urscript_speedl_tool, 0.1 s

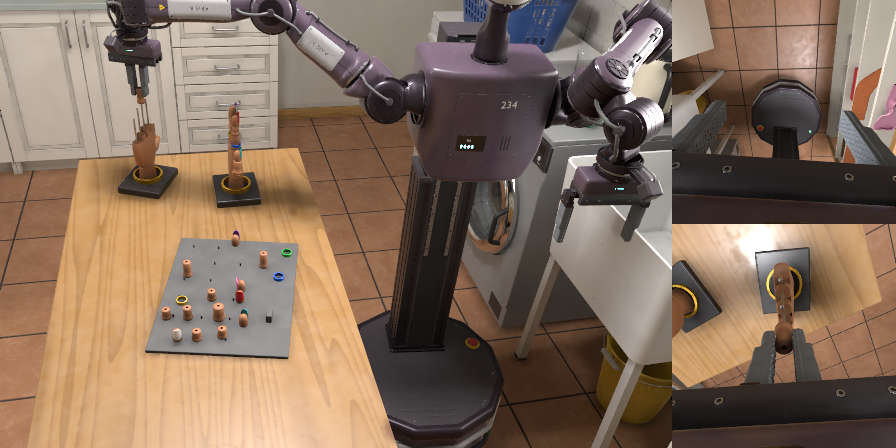R -426 692 1446, 0 100 0, -98 1 18, 16. L 474 645 889, 0 100 0, -100 0 -9, 110. Base. Camera 1829, 3 59 81, 100 -6 0

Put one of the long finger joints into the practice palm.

speedl(in_tool([0.000, -0.001, 0.089, 0.00, 0.00, 0.00]), a=5) # right
rq_move(254) # right
speedl(in_tool([0.000, 0.000, 0.000, 0.00, 0.00, 0.00]), a=5) # left
rq_move(0) # left
set_base([0.000, 0.000, 0.00])
